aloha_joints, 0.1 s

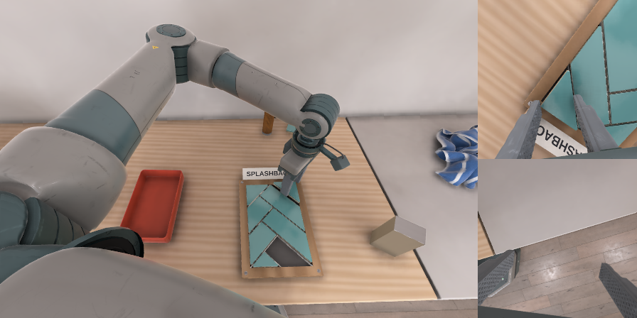R joints -3 110 8 104 111 -90 16, 446 -581 270, 0 0 -100, 0 -100 0, 128. L joints 89 20 -99 117 84 -82 -11, 473 17 46, 0 0 -100, -94 33 0, 49. Torso joints 705. Base. Head 24 52. Camera 123 28 573, 56 25 -79, 41 -91 0
[1.549, 0.342, -1.733, 2.048, 1.470, -1.429, -0.196, 0.38, -0.046, 1.924, 0.134, 1.811, 1.933, -1.565, 0.271, 1.00, 0.705, 0.000, 0.000, 0.000, 0.419, 0.907]

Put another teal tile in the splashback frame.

[1.536, 0.342, -1.741, 2.042, 1.454, -1.423, -0.204, 0.30, -0.045, 1.923, 0.134, 1.811, 1.933, -1.565, 0.271, 1.00, 0.705, 0.000, 0.000, 0.000, 0.418, 0.907]
